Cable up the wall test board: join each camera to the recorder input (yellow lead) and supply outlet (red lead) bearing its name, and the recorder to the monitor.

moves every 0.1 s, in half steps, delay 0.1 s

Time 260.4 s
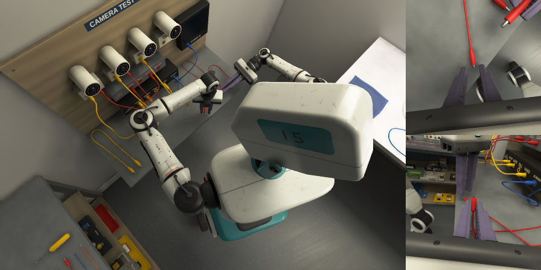C570 R535738395423534446442500582010e628695372 L516750372500600500600500495026e457680326

L502512501
L502524501
L501526502
L499522502
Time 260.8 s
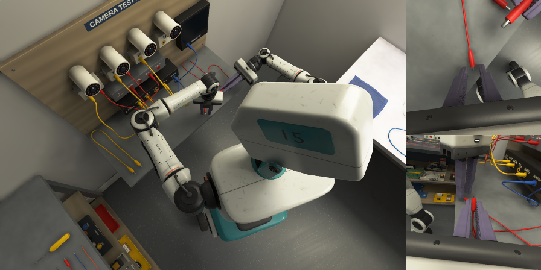C570 R535739395423534446442500582010e628695372 L516753372500600500600500495026e458682326

L500520500
L500516500
L500508500
L500502500500500500474
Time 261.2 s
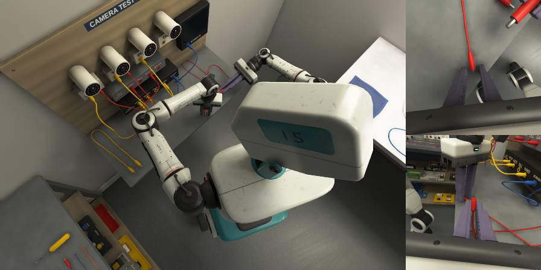C570 R535738395423534446442500582010e628695372 L516757373500600500600500495026e458684326

hold
L500500500
hold
hold
hold
